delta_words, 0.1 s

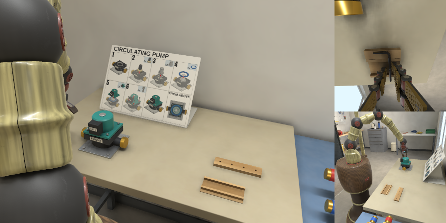R -427 590 854, -33 94 12, -34 0 -94, 17. Base. Camera 618, 2 49 87, 100 -4 0

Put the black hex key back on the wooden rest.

R left 1 up 2 open 1 B500500500
